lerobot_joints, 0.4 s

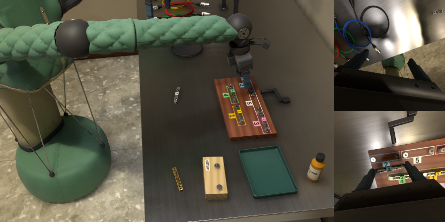R joints 109 0 -115 54 -61 72 8, 982 164 62, 13 11 -99, 65 -76 0, 83. L joints 121 55 -96 121 115 -97 67, 600 230 196, 0 0 -100, 0 -100 0, 110. Torso joints 471. Camera 1335 -840 882, -42 60 -68, 85 52 -6
{"right_j1.pos": 109.4, "right_j2.pos": -0.1, "right_j3.pos": -115.3, "right_j4.pos": 54.1, "right_j5.pos": -61.0, "right_j6.pos": 72.5, "right_j7.pos": 7.8, "right_grip.pos": 76, "left_j1.pos": 121.2, "left_j2.pos": 55.2, "left_j3.pos": -96.4, "left_j4.pos": 121.4, "left_j5.pos": 114.7, "left_j6.pos": -97.2, "left_j7.pos": 66.8, "left_grip.pos": 100, "t1.pos": 471.3}

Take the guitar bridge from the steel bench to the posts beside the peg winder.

{"right_j1.pos": 107.8, "right_j2.pos": -3.7, "right_j3.pos": -116.3, "right_j4.pos": 48.7, "right_j5.pos": -60.8, "right_j6.pos": 72.2, "right_j7.pos": 10.3, "right_grip.pos": 67, "left_j1.pos": 121.2, "left_j2.pos": 55.0, "left_j3.pos": -96.3, "left_j4.pos": 121.4, "left_j5.pos": 114.8, "left_j6.pos": -97.2, "left_j7.pos": 66.9, "left_grip.pos": 100, "t1.pos": 471.1}
